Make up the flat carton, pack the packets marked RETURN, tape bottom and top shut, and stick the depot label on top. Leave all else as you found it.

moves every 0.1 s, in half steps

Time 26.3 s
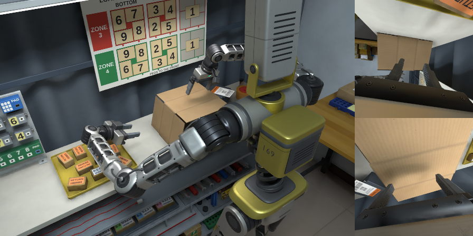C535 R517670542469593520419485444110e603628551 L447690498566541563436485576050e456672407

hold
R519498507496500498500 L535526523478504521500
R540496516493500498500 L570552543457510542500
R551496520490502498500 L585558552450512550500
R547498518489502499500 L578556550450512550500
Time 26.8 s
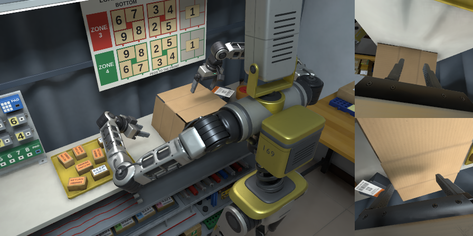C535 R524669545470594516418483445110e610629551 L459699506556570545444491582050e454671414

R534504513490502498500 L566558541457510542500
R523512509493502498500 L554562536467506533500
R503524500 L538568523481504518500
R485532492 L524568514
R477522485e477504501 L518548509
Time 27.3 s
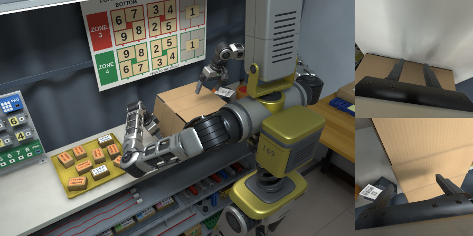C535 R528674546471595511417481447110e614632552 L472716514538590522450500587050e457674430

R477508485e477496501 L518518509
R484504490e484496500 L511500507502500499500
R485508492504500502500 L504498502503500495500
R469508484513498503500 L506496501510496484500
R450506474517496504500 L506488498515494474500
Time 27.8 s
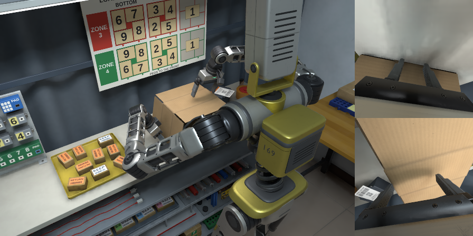C535 R523674542471594516417484446110e608630551 L474718515542587525449500586050e458675430

R446508472511496504500 L490470488513496478500
R455512478504498505500 L464454478508498488500
R461514481500500503500 L442444468506498492500
R461518481 L430440460511498488500
R459522479 L422440456518496485500
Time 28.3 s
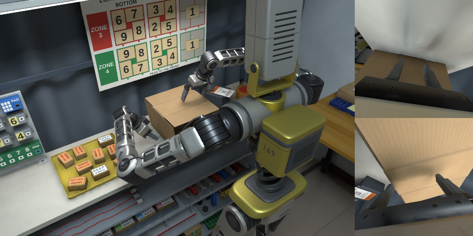C535 R511674535470593522418487444110e594630549 L464706508553578535446498584050e454671420

R459526479 L422442456525494479500
R455532478498500501500e457506486 L438450463529492476500
R451538476e452512483 L457458471532492473500
R450544474e449520480 L471466478532490473500
R451540473498500501500 L482470484532490476500
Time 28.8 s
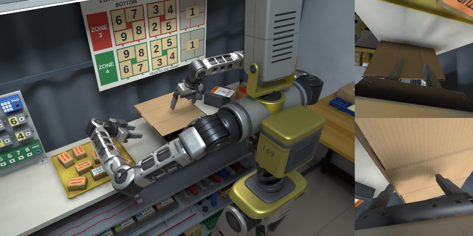C535 R498681528471593522418487444110e581632545 L449693498563552558439488578050e454670407

R470524483 L491482489521494485500
R489508493 L497494497508498494500
R497500500
hold
hold
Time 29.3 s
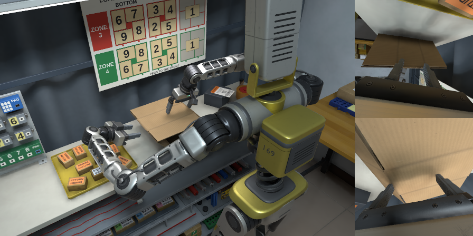C535 R494684526471593522418487444110e577633542 L448690497565541564436485575050e456672405

R500502500
R500502500
hold
hold
hold
hold
hold
R499502498
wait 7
R498502501
hold
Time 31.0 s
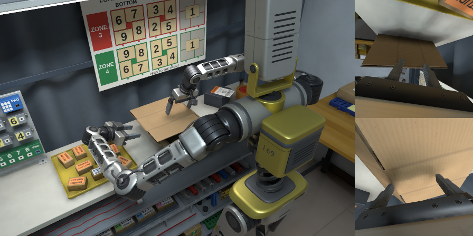C535 R494684525471593522418487444110e576634542 L448690497565542564436485575050e456672405

hold
hold
hold
R499502498
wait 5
R504498502
R522480513
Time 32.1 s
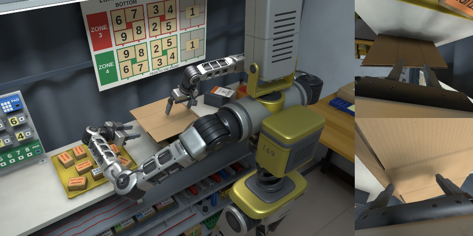C535 R494685525471593522418487444110e576634542 L448691497565542564436485575050e456672405

R542462525
R554458533
R558464535498498501500
R559470537
R560474538
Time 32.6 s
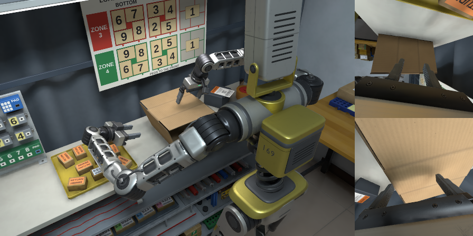C535 R508675534469593521419486443110e592630549 L448691497565541564436485575050e456672405

R558474535498500501500e563486513
R550474529e560484510
R531482518
R512494508
hold
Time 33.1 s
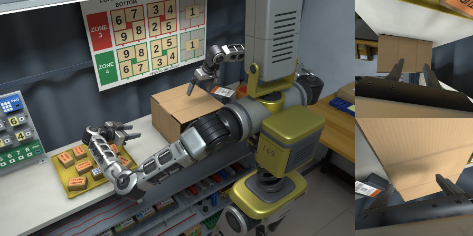C535 R518670540469593520419485443110e604628551 L448690497565542564436485575050e456672405

R500500500
hold
hold
hold
hold
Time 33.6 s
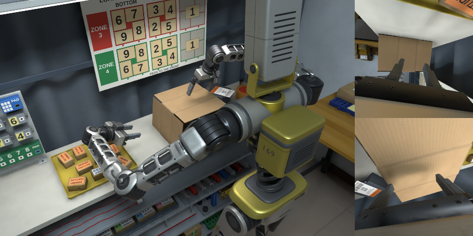C535 R518670540469593520419485443110e604628551 L448690497565542564436485575050e456672405

hold
R538490523492498509488 L520500512
R576480544483498520477 L539500525
R589484551476498531500 L551498533
R574494542473496536493 L551498533
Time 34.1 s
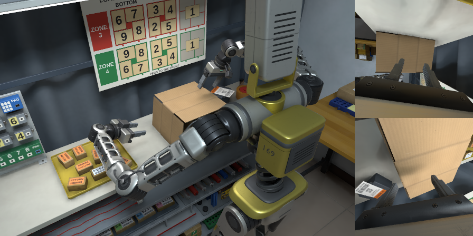C535 R531667548457590510423468445087e625632551 L455690501565542564436485575050e457674405

R553510532468494540500 L548502533e503508510
R539520525467494541495 L547500531
R532524520470496538500 L542498528
R526522515473496536496 L535500523502502499500
R517520511476496533500 L529500520500502497500
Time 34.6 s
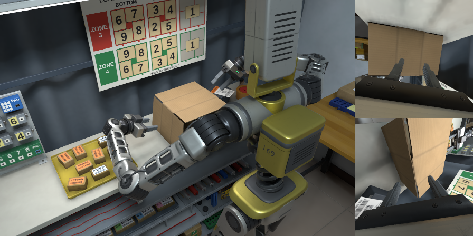C535 R542671554428567484444429457071e650643541 L466690509565541563436485576050e458676408

R513520510476496531497 L527500517499502496500
R511522507478496529500 L522500513499504496500
R504526502478496529497 L519500510499506493500
R499530498476496531500 L514498507499506490500
R493534495474496532496 L512498505500508487500
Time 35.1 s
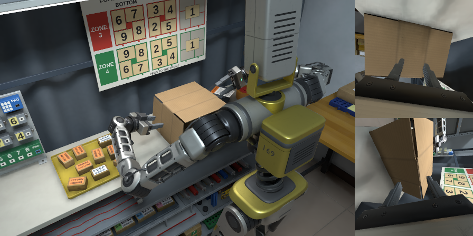C535 R544678556413539469468409474065e654652536 L472690513570538560438489578050e459679413

R489538491473496536500 L511498504500512484500
R488544489470494538495e471586480 L510498502502512483500
R487548490468494543500e455610468 L511498501500514482500
R488548492468496543500e443616457 L511496501499514480500
R493532495478498529500e455578465 L507498502500510487500
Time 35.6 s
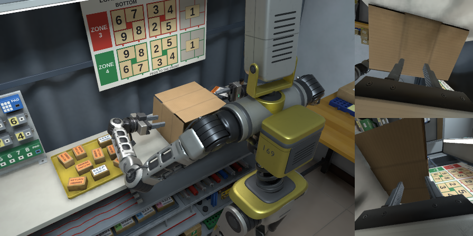C535 R541690553409495460505400501056e644676529 L475690513582525551447499585050e461681420

R497514497e477534482
R499502498498500501500 L500500497499500498500
hold
L498500501500500500500
hold
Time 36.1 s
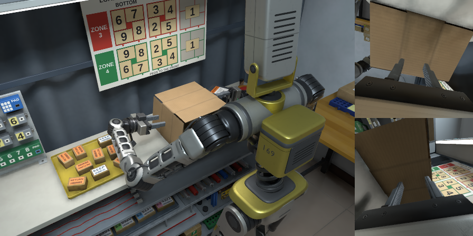C535 R540691553409489460510401506056e641681527 L475689513583523550449500586050e461681421

hold
R481496487503498497500e495506497 L522504510503500497500
R465494477503498495500e488514495 L539506522503500495500
R466494479502500496500e488514495 L538506520502500496500
R478494487e492512494 L522498513500498497500
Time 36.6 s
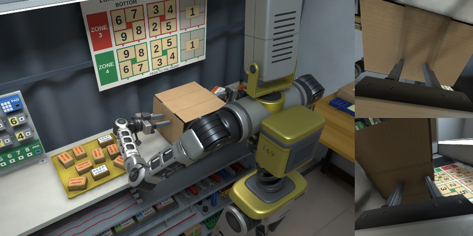C535 R535691550409492459507400504056e639683526 L481691517584520550449500586050e463684423

R488484495497500497500e495508494 L509486508497500497500
R490474498492500494500e496504495 L505472509494500492500
R487458503481500487500e499494506 L502458514483500483500
R484450506469500479500 L500450518473502473500
R484450508464500475500 L497450521467500470500
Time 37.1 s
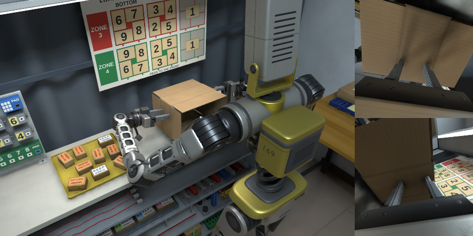C535 R533682551408496461497402517056e640681527 L480682519586516549449517585050e462681427

R482456510461500475500 L498454523466500469500
R482460510460500474500 L496460524465498467500
R482466510458500472500 L496466524462498467500
R482474510458500472500 L496474524462498467500e495486522
R482480510457498473500 L496478524461496465500e495486519
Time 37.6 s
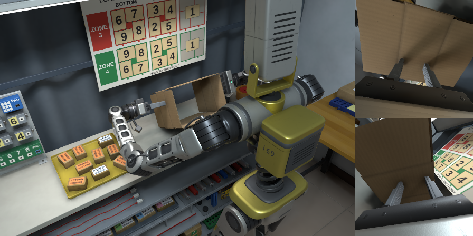C535 R530673555408504462475418552056e640672534 L477673524588505547459557571050e460677434

R482488510456498472500 L496486524459494467500
R482494510454498470500 L496494524456494466500
R484504508453498472500 L496502524455492468500
R484512508453498474500 L495510522456492469500
R482520507453498474500 L497520521456492469500
